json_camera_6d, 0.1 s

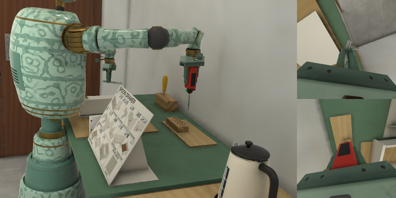R 202 -88 1594, -5 95 29, -89 10 -45, 42. L -270 -123 2248, -7 97 24, 29 -21 93, 11. Base. Camera 644, 7 -96 -28
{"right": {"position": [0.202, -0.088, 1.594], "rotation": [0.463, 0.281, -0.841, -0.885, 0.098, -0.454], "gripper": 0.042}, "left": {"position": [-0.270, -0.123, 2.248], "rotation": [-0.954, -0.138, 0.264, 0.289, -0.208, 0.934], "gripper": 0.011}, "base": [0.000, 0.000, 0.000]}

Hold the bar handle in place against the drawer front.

{"right": {"position": [0.195, -0.076, 1.631], "rotation": [0.582, 0.261, -0.770, -0.812, 0.132, -0.569], "gripper": 0.032}, "left": {"position": [-0.270, -0.123, 2.248], "rotation": [-0.955, -0.137, 0.265, 0.289, -0.208, 0.934], "gripper": 0.000}, "base": [0.000, 0.000, 0.000]}
